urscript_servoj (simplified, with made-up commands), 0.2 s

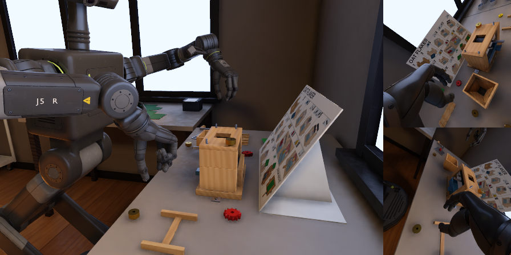R joints 120 76 -117 132 104 -48 -21, 344 -198 117, 0 0 -100, 34 94 0, 40, tips 16 19 124, 24 74 125, 6 75 125, -10 40 66, -22 39 59. L joints 117 72 -94 120 93 -65 17, 446 254 223, 0 0 -100, -85 53 0, 26, tips 15 -26 124, 24 -67 125, 6 -67 125, -10 -40 66, -22 -39 59. Torso joints 223. Base. Camera 573 -701 377, -25 93 -28, 97 25 -2
right: servoj([2.0942, 1.3267, -2.0481, 2.3091, 1.8122, -0.8308, -0.3601])
right: rq_move(149)
right: set_thumb([0.016, 0.019, 0.124])
right: set_index([0.024, 0.074, 0.125])
right: set_middle([0.006, 0.075, 0.125])
right: set_ring([-0.010, 0.040, 0.066])
right: set_little([-0.022, 0.039, 0.059])
left: servoj([2.0368, 1.2651, -1.6348, 2.0866, 1.6179, -1.1375, 0.3004])
left: rq_move(186)
left: set_thumb([0.015, -0.026, 0.124])
left: set_index([0.024, -0.067, 0.125])
left: set_middle([0.006, -0.067, 0.125])
left: set_ring([-0.010, -0.040, 0.066])
left: set_little([-0.022, -0.039, 0.059])
set_torso([0.223])
set_base([0.000, 0.000, 0.0000])

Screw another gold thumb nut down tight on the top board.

right: servoj([1.9759, 1.3832, -2.0461, 2.2850, 1.9510, -0.8937, -0.8039])
right: rq_move(148)
right: set_index([0.023, 0.074, 0.125])
right: set_middle([0.006, 0.075, 0.126])
right: set_ring([-0.010, 0.040, 0.065])
right: set_little([-0.021, 0.040, 0.058])
left: servoj([2.0381, 1.2650, -1.6360, 2.0866, 1.6177, -1.1380, 0.3005])
left: rq_move(185)
left: set_index([0.024, -0.066, 0.125])
left: set_middle([0.007, -0.067, 0.125])
left: set_little([-0.021, -0.039, 0.059])
